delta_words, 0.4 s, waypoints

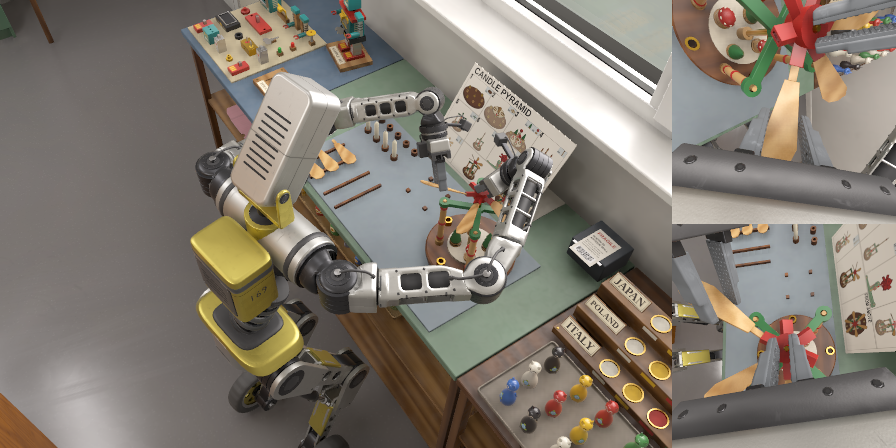R 317 1223 1085, -36 82 45, 77 0 63, 13. L 215 1226 1096, 14 82 -56, 8 -57 -82, 36. Base. Camera 1508, -3 78 62, 100 4 0

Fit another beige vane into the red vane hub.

R down 3 tipaway 0 L right 1 down 6 near 4 tipaway 1 ccw 4 tipright 5 close 10 B500500500
